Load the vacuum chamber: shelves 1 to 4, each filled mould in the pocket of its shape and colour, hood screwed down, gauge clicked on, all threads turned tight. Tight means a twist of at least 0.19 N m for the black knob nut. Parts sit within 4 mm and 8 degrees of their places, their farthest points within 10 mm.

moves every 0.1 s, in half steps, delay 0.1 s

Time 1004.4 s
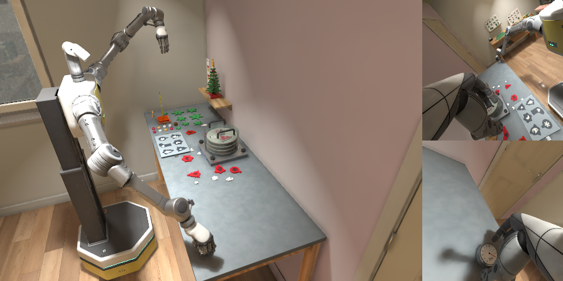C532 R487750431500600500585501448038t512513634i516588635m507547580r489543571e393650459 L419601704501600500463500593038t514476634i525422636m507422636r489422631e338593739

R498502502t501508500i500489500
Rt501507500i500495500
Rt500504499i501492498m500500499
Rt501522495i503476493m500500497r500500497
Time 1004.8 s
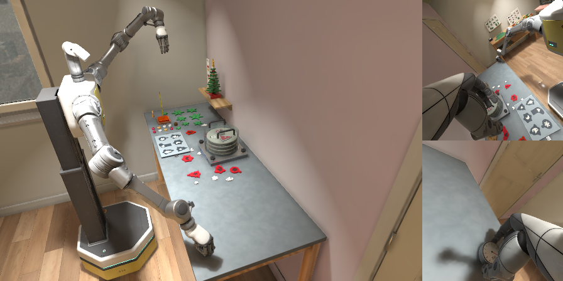C532 R487752431500600500585500448027t514520634i516579636m507547580r489543571e393652460 L419601704501600500463500593038t514476634i525422636m507422636r489422631e337593739

Rt503537487i506460484m500500496
Rt504543484i506459482r500500497
Rt505545483i507456481m500500497r500500497
Rt505544483m500500497r500500497
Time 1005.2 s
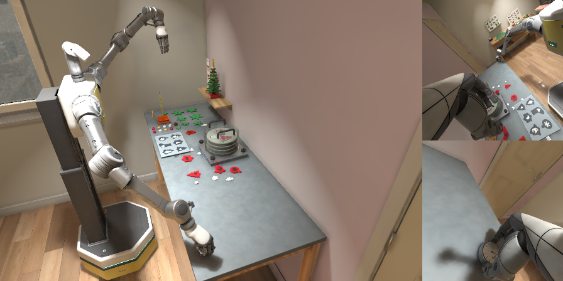C532 R487752431500600500585500448024t514522634i518577635m507547576r489543568e393652460 L419601704501600500463500593038t514476634i525422636m507422636r489422631e338593739

Rt505543483i506455480m500500497r500500497
R496494501t505543483m500500497r500501497
R496484501t504542483m500500497r500501497e504488499
R497468504t505542483m500500497r500501497e503472496
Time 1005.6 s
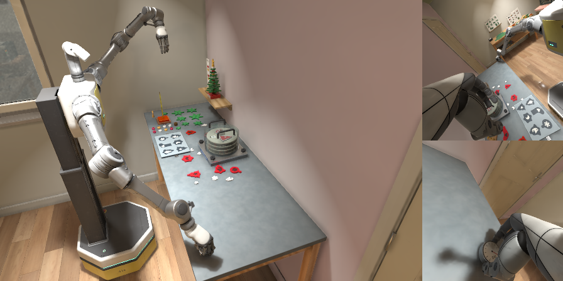C532 R487752431500600500585500448023t514523634i516578635m507548573r489544564e393652460 L419601704501600500463500593038t514476634i525422636m507422636r489422631e338593739

R501450518t505542484m500500497e497458493
R502438539500500498500t504541484i508455481m500501497r500501498e494454489
R507442576t504541484e499454494
R510452609t504541484i508456481r499501499e506468499
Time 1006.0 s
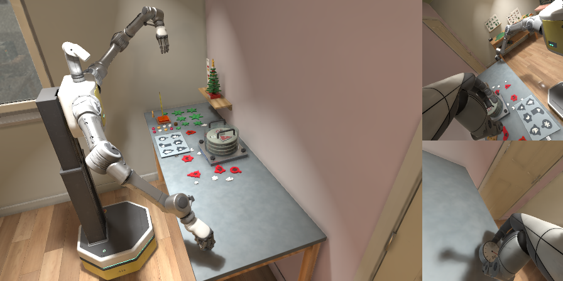C532 R488743436501600500585499448024t514523634i516578635m507548568r489545561e392641458 L419601704501600500463500593038t514476634i525422636m507422636r489422631e338593739

R515456628500498500500t504540485r499501499e512480504
R514460632t504540485i508456482e515486508
R515458630t504540485
R515458630502498500500t504540485i508457482
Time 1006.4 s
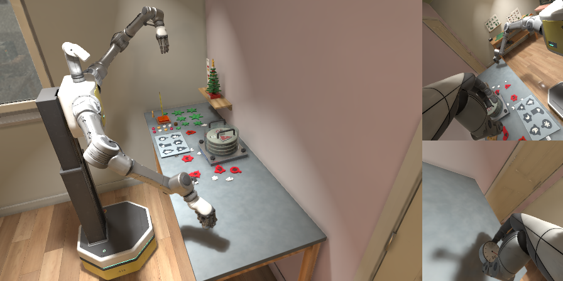C532 R490736458501600499585499448024t514523634i515578635m507549568r488546560e393638458 L419601704501600500463500593038t514476634i525422636m507422636r489422631e338593739

R515460630t503539485
R515460630500498502500t503539485
R515458630500498502500t503539486
R515458630500496500500t503539486
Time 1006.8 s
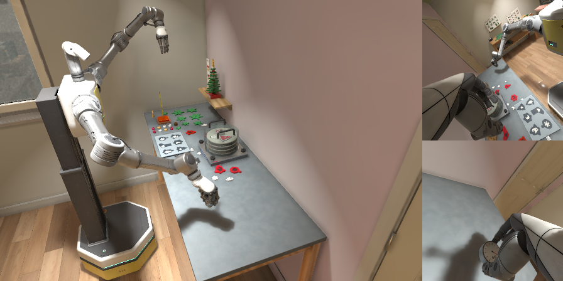C532 R494728484501600500586499449024t514523634i515578635m507549568r488546560e398639461 L419601704501600500463500593038t514476634i525422636m507422636r489422631e337593739

R515458630t503539486i508458483e551524538
R515458628t503539486e556524545
R515458628t503539486e561530554
R515460628t503539486e562530560
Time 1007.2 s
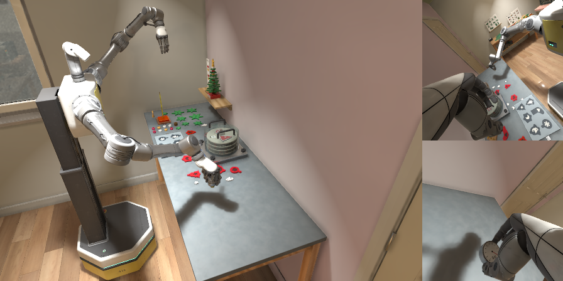C532 R498719514501600499587499450024t514523634i515578635m507549568r488546560e411645471 L419601704501600500463500593038t514476634i525422636m507422636r489422631e338593739

R515460630500498500500t502539486e564528569
R515460630500496500500t502539486e563528574
R515458628t502539486e564524583
R515460628t502539486e563516589
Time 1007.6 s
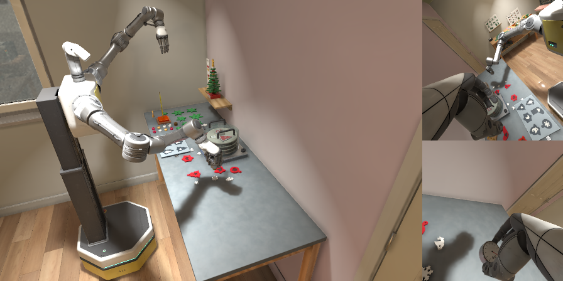C532 R501712537501600499587499451024t514523634i515578635m507549568r488546560e420649481 L419601704501600500463500593038t514476634i525422636m507422636r489422631e337593739

R515458628t502539486
R515458628500498500500t502539486
R513460627t502539486
R513460627500498500500t502539486
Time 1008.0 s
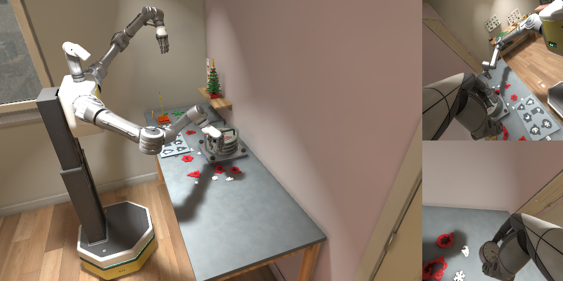C532 R505703566500600499588499452024t514523634i515578635m507549568r488546560e435652505 L419601704501600500463500593038t514476634i525422636m507422636r489422631e337593739

R513460625t502539486e543492616
R515460626500498498500t501539486e536486619
R515466628500498498500t501539486e528488624
R515476630t501539486e520490633
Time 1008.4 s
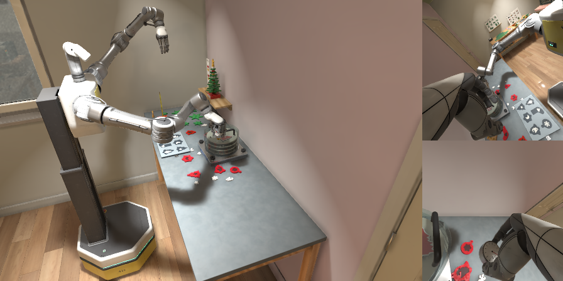C532 R508696589500600499588499453024t514523634i515578635m507549568r488546560e441650522 L419601704501600500463500593038t514476634i525422636m507422636r489422631e337593739

R515494630502498500500t501539486e511496639
R515512626t501539486e499502637
R513528613500498498500t501539486e488508630
R510536595t501539486e482510617
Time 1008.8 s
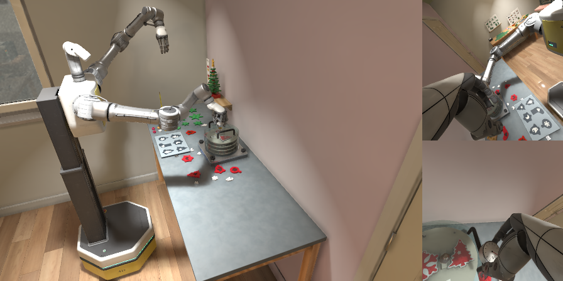C532 R512696619499600500589500454024t514523634i515578635m507549568r488546560e443649556 L419601705501600500463500593038t514476634i525422636m507422636r489422631e337593739

R506532566t501539486
R504520537503498496500t501539486
R502510512t501539486
Rt500539486
